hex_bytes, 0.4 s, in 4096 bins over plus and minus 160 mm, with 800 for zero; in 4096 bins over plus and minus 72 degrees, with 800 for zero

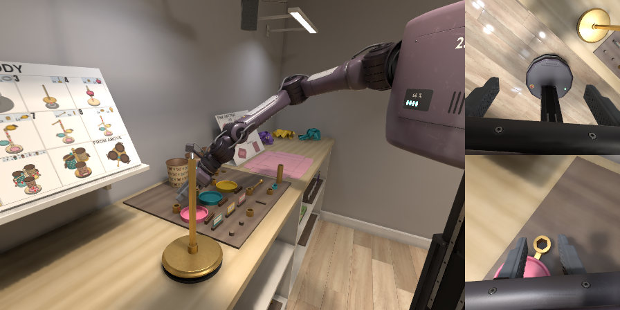R -161 372 734, -66 74 -11, -16 0 99, 38. L 25 -78 287, 0 100 0, -12 0 99, 110. Base. Camera 443, 1 29 96, 100 -4 0

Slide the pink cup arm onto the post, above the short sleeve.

76B7E996C8037F77F1A72800800800800800800000800800800
